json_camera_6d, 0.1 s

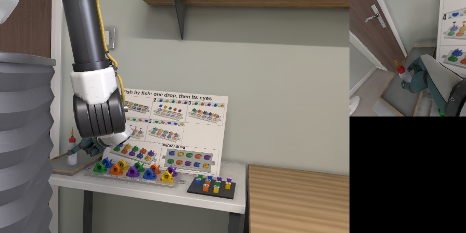R -342 115 1082, -86 50 10, 4 -13 99, 18, tips 14 24 125, 15 70 125, 7 45 63, -10 43 56, -22 42 51. Base. Camera 336, 6 -99 -13
{"arm": {"position": [-0.342, 0.115, 1.082], "rotation": [-0.508, -0.856, -0.090, 0.044, -0.130, 0.990], "gripper": 0.018, "thumb": [0.014, 0.024, 0.125], "index": [0.015, 0.070, 0.125], "middle": [0.007, 0.045, 0.063], "ring": [-0.010, 0.043, 0.056], "little": [-0.022, 0.042, 0.051]}, "base": [0.000, 0.000, 0.000]}

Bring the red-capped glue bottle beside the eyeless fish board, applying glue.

{"arm": {"position": [-0.342, 0.115, 1.082], "rotation": [-0.508, -0.856, -0.090, 0.044, -0.130, 0.990], "gripper": 0.030, "thumb": [0.014, 0.016, 0.125], "index": [0.015, 0.077, 0.125], "middle": [0.007, 0.044, 0.069], "ring": [-0.010, 0.041, 0.062], "little": [-0.022, 0.041, 0.054]}, "base": [0.000, 0.000, 0.000]}
